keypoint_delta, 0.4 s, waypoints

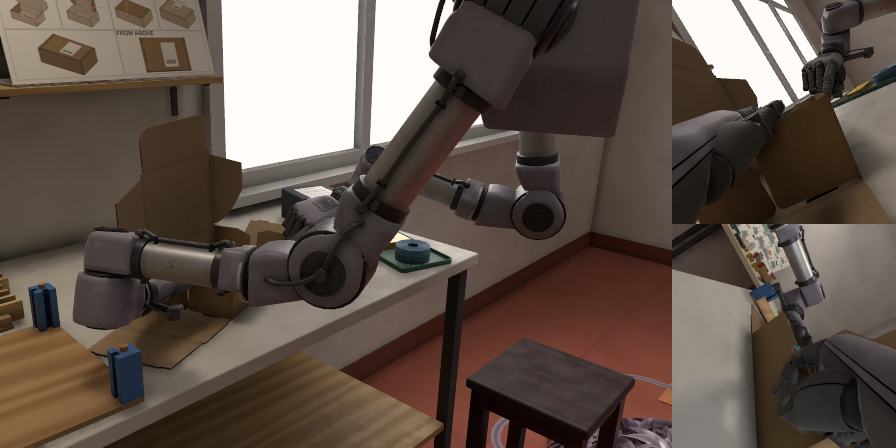R -73 432 1118, -57 82 -7, -49 -40 -77, 0, tips 33 78 94, 26 110 122, 5 40 64, -11 37 59, -27 36 55. L -222 456 950, 24 81 54, -15 58 -80, 29, tips 54 -105 74, 30 -143 97, 5 -154 102, -20 -144 97, -44 -121 87. Base. Camera 472, 1 31 95, 100 -3 0

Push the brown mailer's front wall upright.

R505505499501500500501500500t500500500i500500500m500500500r500499499l500500500 L508517499502502494503498502t508504501l500500499 B500500500
